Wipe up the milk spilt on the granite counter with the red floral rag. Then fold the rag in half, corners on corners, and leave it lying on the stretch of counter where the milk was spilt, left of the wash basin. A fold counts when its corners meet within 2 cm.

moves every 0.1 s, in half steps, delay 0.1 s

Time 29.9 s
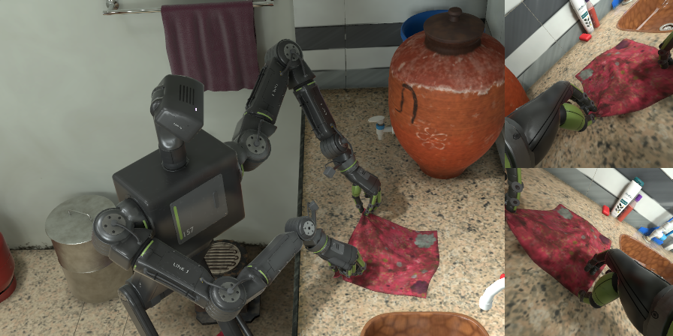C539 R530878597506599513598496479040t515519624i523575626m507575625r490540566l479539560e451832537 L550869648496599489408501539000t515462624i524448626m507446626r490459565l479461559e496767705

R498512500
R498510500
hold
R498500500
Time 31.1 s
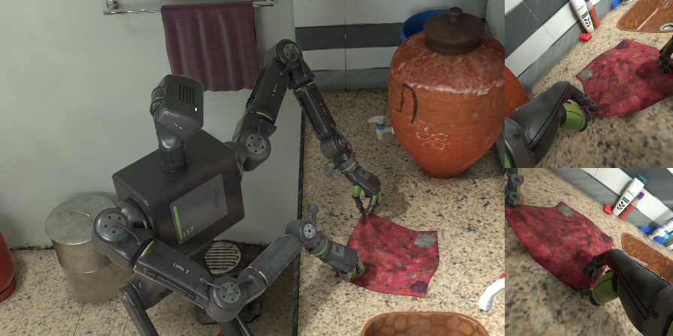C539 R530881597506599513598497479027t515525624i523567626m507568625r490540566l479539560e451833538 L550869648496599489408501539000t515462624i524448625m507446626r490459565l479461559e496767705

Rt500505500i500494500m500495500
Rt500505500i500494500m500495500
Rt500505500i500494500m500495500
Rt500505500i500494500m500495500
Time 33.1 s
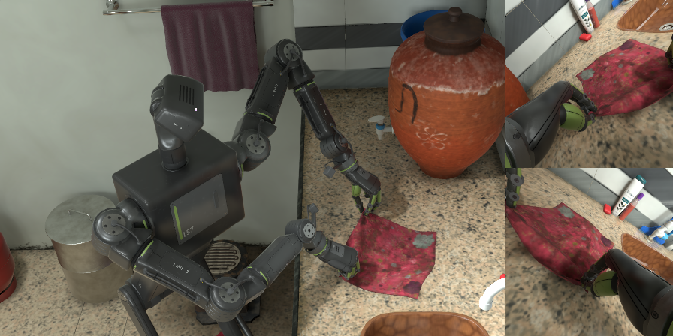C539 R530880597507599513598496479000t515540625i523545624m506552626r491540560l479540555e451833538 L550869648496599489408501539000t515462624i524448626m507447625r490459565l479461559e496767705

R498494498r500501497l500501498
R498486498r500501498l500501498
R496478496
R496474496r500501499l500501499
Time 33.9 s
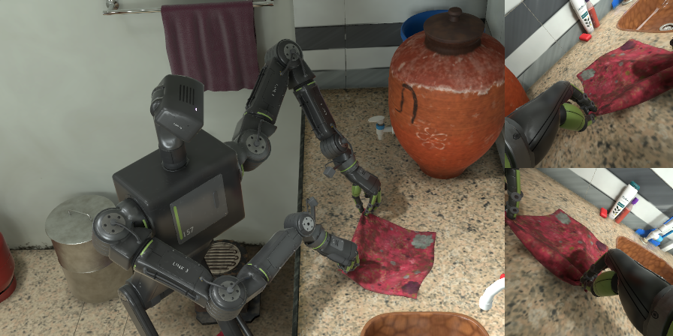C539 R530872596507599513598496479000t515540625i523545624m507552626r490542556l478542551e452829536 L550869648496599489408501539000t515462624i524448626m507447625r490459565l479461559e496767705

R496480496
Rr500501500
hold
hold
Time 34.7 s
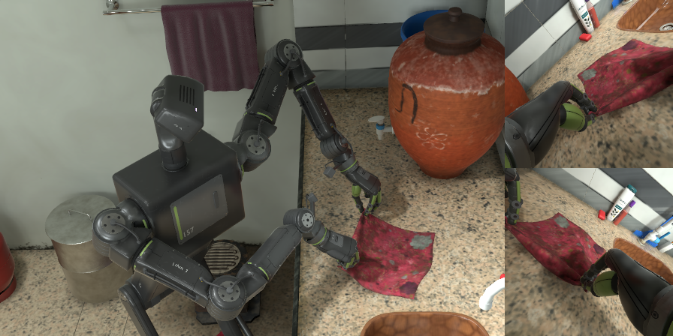C539 R530869595506599513598496479000t515540625i523545624m507552626r490543556l478542551e452828535 L550869648496599489408501539000t515462624i524448626m507447625r490459565l479461559e496767704

Rt502522491
Rt502520493i498495498m499490495 Le496508506
Rt502518494i498496499m499491496 Le489516511
Rt502517494 Le485520513
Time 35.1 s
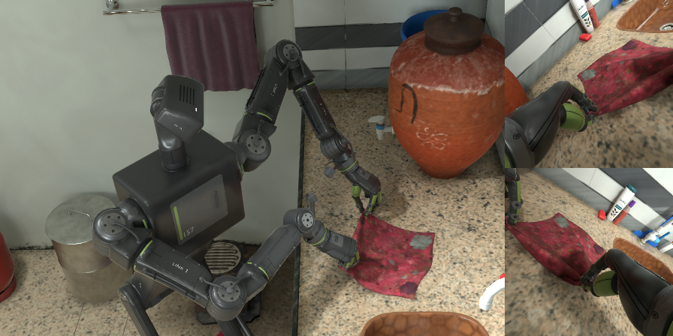C539 R530869595506599513598496479000t515540625i523546624m507552626r490543556l478542551e452828535 L550869648496599489408501539000t515462624i524448626m507447625r490459565l479461559e496768705

Rt501516494 Le485520513
Rt501515494i499496498m499492496 Le485522513
Rt501515495 Le485526513
Rt501515495i499497499 Le481528515
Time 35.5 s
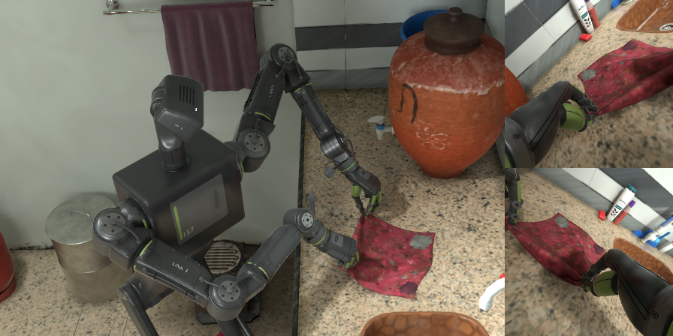C539 R530869595506599513598496479000t515539625i523545624m507552626r490543556l478542551e452828535 L550869648496599489408501539000t515462624i524448626m507447625r490459565l479461559e492772708

Le479534515
Rt501514495 Le481532513
Le479538513
Le477542513
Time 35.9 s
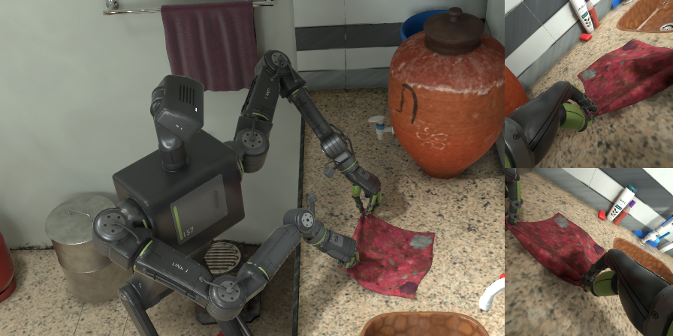C539 R530869595506599513598496479000t515540625i523546624m507552626r490543556l478542551e452828535 L550869649496599489408501539000t515462624i524448626m507447625r490459565l479461559e487779711

L496498498e475546512
Le475550510
L498496498e473558508
R498478496504504500500e506480494 L498476498496498502500e474532506
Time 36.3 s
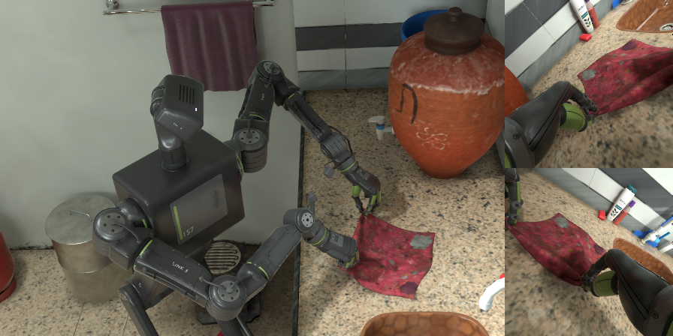C539 R530869595506599513598496479000t515539625i523546624m507552626r490543556l478542551e452828535 L550869649496599489408501538000t515462624i524448626m507447625r490459565l479461559e482789714

R498440494512508499500e513444477 L494438502488496507500e470484502
R497410492518510499500e514418465 L490412503481492509500
R493402492522512499500e510416467 L488404503479492509500
R488408495520510499500e506418472 L486408503479494509500
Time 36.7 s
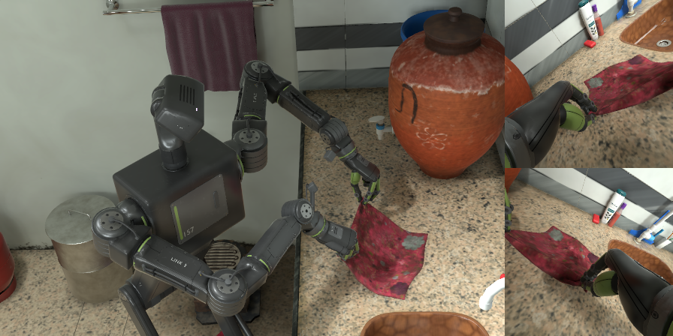C539 R530855595508597522596498473000t515539625i523546624m507552626r490543556l478542551e454818530 L549856649493597479406500534000t515462624i524448626m507447625r490459565l479461559e474789715

R484416499516506499500e500416472 L482414505482496507500
R482426501514502499500e497422480 L482426507486498505500e456550503
R484448501510500499500e495444484 L484448503490500503500e480624501
R488470501506500498500e497468492 L490470501e504668492
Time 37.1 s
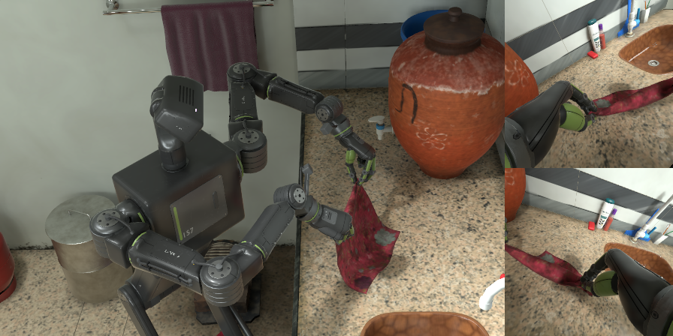C539 R527838595511594533595500469000t515539625i523546624m507552626r490543556l478542551e454801524 L545838650490594467405501532000t515462624i524448626m507447625r490459565l479461559e464790715

R492482501504500498500e498478496 L496480502496500502500e521646481
R494482500504500500500e498480498 L496482502e521592481
R492482497504500500500e498478496 L494480502498500502500e517552487
R490480499e496480496 L492480499498500502500e515530491
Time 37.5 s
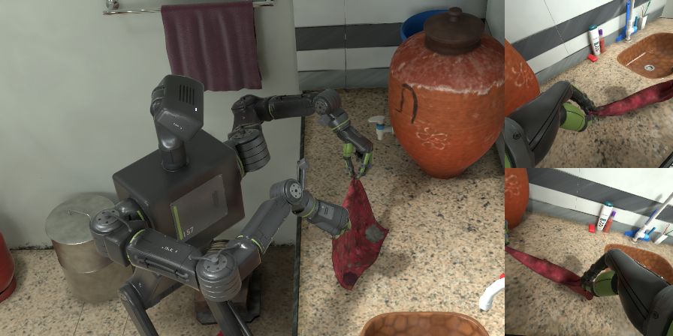C539 R525834596512592536595500469000t515539625i523546624m507552626r490543556l478542551e453795522 L543834651489593464405501532000t515462624i524448626m507447625r490459565l479461559e465818712

R488480499502500498500e498480498 L490480501498500502500e510518495
R490480501504500498500e496478498 L490480501498500502500e504506498
R492482501e496478498 L492480501496500502500e502502500
R488472501504500498500e494468496 L490472503496500502500e500498502
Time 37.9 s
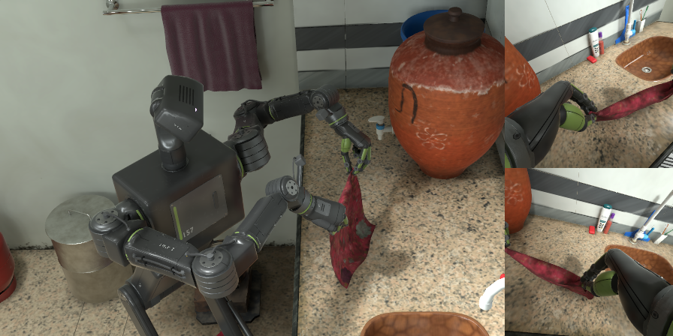C539 R523830596513591538595500468000t515539625i523546624m507552626r490543556l478542551e452790520 L542830651487592462405500532000t515462624i524448626m507447625r490459565l479461559e467823711

R476446502510500497500e483436489 L477446509490500503500e500494502
R470432502512500497500e475420488 L471432510488500505500e510502499
R478456503508500499500e482448495 L480454505e512506499
R492486501 L492484499
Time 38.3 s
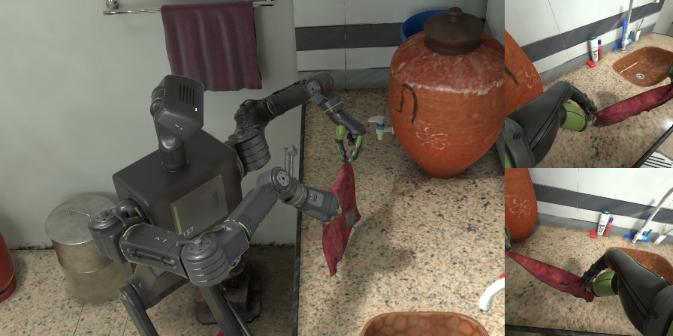C539 R519819598515589544595500468000t515539625i523546624m507552626r490543556l478542551e448778518 L537820653486589456405500531000t515462624i524448626m507447625r490459565l479461559e467822711

hold
hold
hold
hold
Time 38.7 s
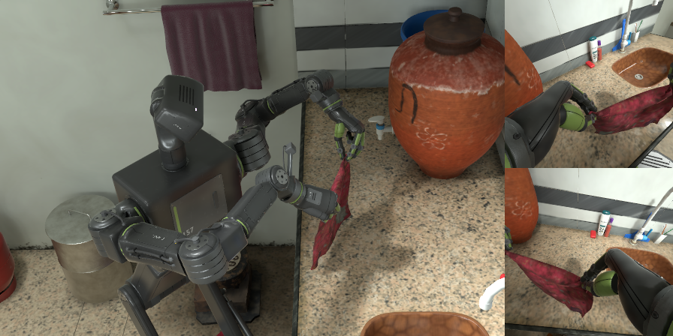C539 R519819598515588545595500468000t515539625i523546624m507552626r490543556l478542551e447776518 L537819653485588456405500532000t515462624i524448626m507447625r490459565l479461559e468823711

R496498496 L498498496
hold
hold
hold
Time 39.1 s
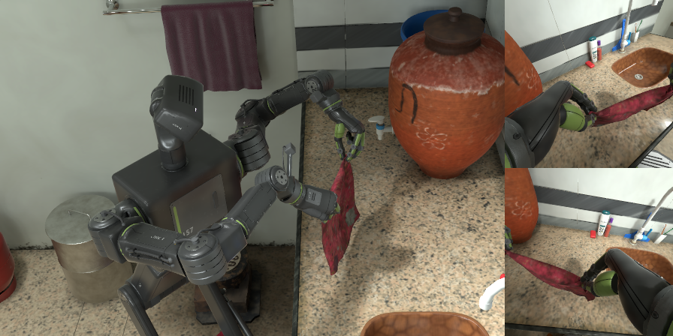C539 R519819598515588545595500468000t515539625i523546624m507552626r490543556l478542551e447776518 L537819652485588456405500532000t515462624i524448626m507447625r490459565l479461559e469822711

hold
hold
R498498498
hold
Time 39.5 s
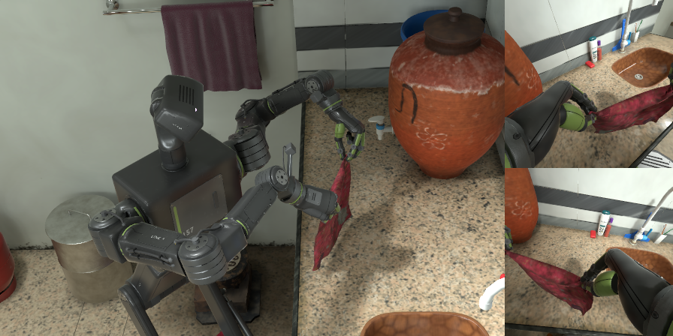C539 R519819598515588545595500468000t515539625i523546624m507552626r490543556l478542551e447776518 L537819652485588456405500532000t515462624i524448626m507447625r490459565l479461559e469822711

hold
hold
hold
hold
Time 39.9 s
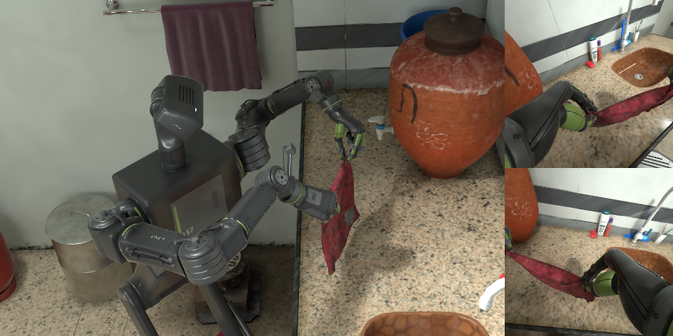C539 R519819598515588545595500468000t515539625i523546624m507552626r490543556l478542551e447776518 L537819652485588456405500532000t515462624i524448626m507447625r490459565l479461559e468822711

hold
hold
hold
hold
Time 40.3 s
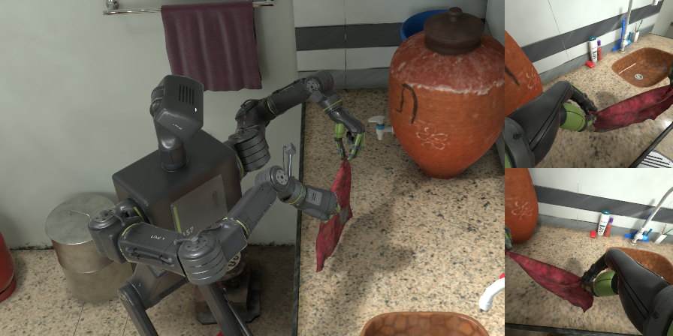C539 R519819598515588545595500468000t515539625i523546624m507552626r490543556l478542551e447776518 L537819652485588456405500532000t515462624i524448626m507447625r490459565l479461559e468822711

hold
hold
hold
hold
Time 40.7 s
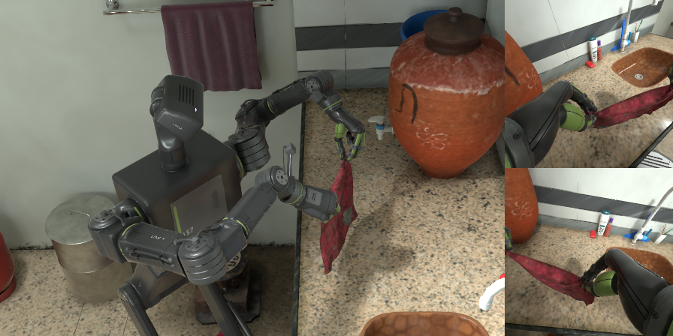C539 R519819598515588545595500468000t515539625i523546624m507552626r490543556l478542551e447776518 L537819652485588456405500532000t515462624i524448626m507447625r490459565l479461559e468822711

hold
hold
hold
hold
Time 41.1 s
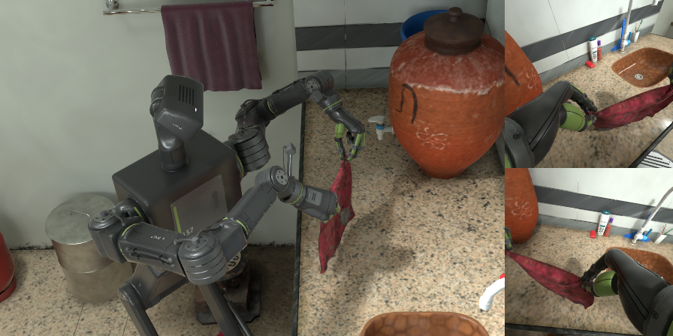C539 R519819598515588545595500468000t515539625i523546624m507552626r490543556l478542551e447776518 L537819652485588456405500532000t515462624i524448626m507447625r490459565l479461559e468822711

hold
hold
hold
hold
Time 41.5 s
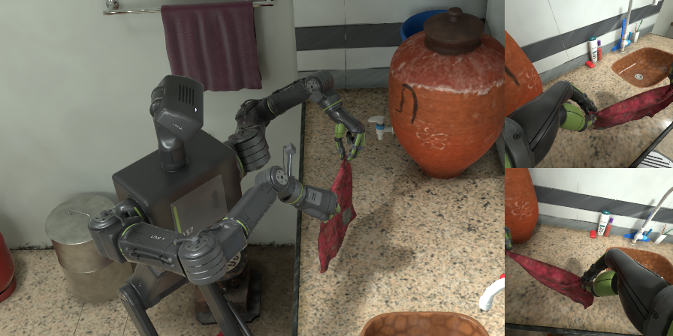C539 R519819598515588545595500468000t515539625i523546624m507552626r490543556l478542551e447776518 L537819652485588456405500532000t515462624i524448626m507447625r490459565l479461559e468822711

hold
hold
hold
hold
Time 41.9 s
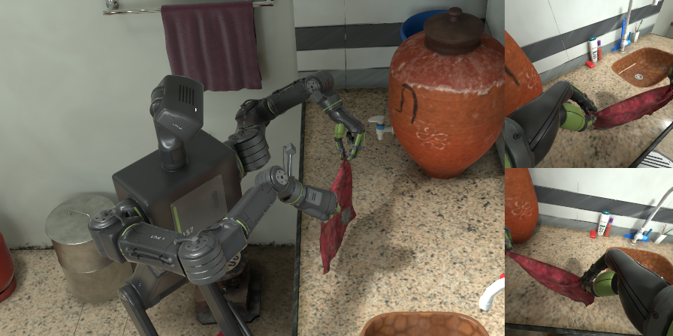C539 R519819598515588545595500468000t515539625i523546624m507552626r490543556l478542551e447776518 L537819652485588456405500532000t515462624i524448626m507447625r490459565l479461559e468822711

hold
hold
hold
hold
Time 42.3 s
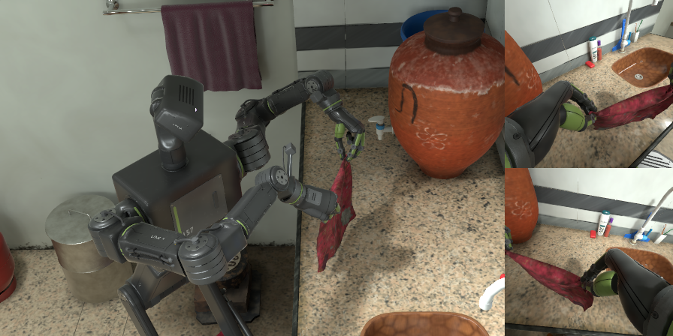C539 R519819598515588545595500468000t515539625i523546624m507552626r490543556l478542551e447776518 L537819652485588456405500532000t515462624i524448626m507447625r490459565l479461559e468822711

hold
hold
hold
hold
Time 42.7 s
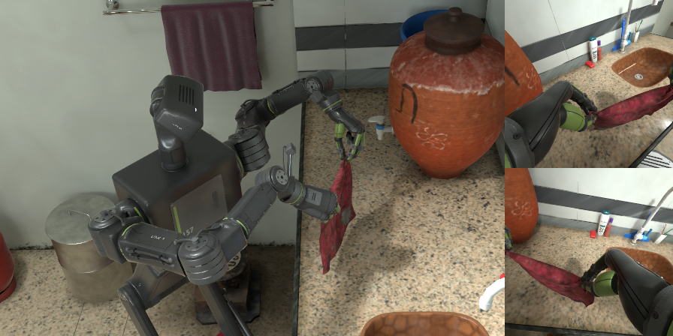C539 R519819598515588545595500468000t515539625i523546624m507552626r490543556l478542551e447776518 L537819652485588456405500532000t515462624i524448626m507447625r490459565l479461559e468822711

hold
hold
hold
hold
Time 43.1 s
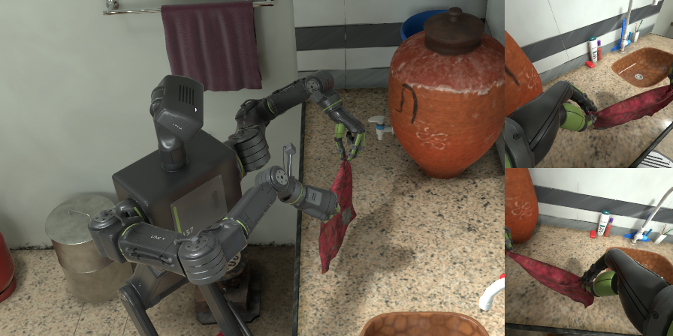C539 R519819598515588545595500468000t515539625i523546624m507552626r490543556l478542551e447776518 L537819652485588456405500532000t515462624i524448626m507447625r490459565l479461559e468822711

hold
hold
hold
hold
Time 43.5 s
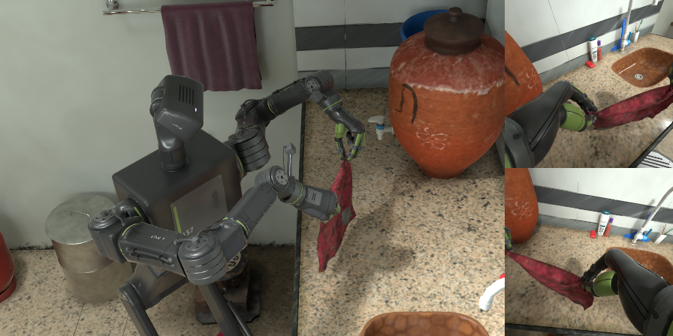C539 R519819598515588545595500468000t515539625i523546624m507552626r490543556l478542551e447776518 L537819652485588456405500532000t515462624i524448626m507447625r490459565l479461559e468822711

hold
hold
hold
hold
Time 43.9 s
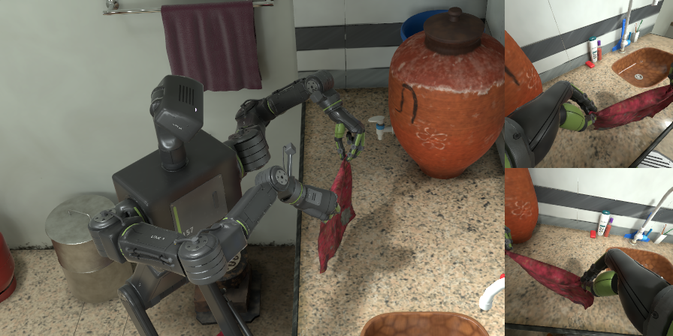C539 R519819598515588545595500468000t515539625i523546624m507552626r490543556l478542551e447776518 L537819652485588456405500532000t515462624i524448626m507447625r490459565l479461559e468822711

hold
hold
hold
hold
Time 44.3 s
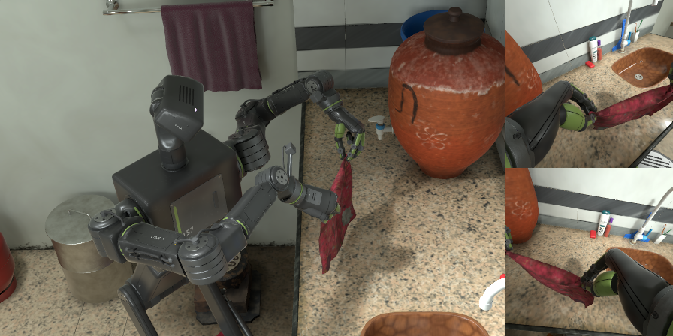C539 R519819598515588545595500468000t515539625i523546624m507552626r490543556l478542551e447776518 L537819652485588456405500532000t515462624i524448626m507447625r490459565l479461559e468822711

hold
R535522488498502494500 L535522486498496494500
R568548476497504490500 L568546474497494490500
R574566477497506490500 L574562473497494488500e523528489
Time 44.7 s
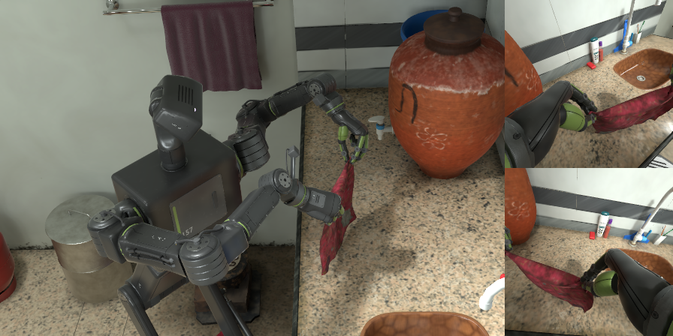C539 R524822596518588543594497467000t515539625i523546624m507552626r490543556l478542551e448777518 L542823651488588455405502530000t515462624i524448626m507447625r490459565l479461559e469823711

R561570482495506488500e523578513 L562568478497494486500e507534486
R545574487495506488500e519606511 L545572483499492486500e495538484
R533576488495508488500e513612515 L533576484499492486500e483528489
R529578490493508488500e507604520 L527578486499494484500e474498502
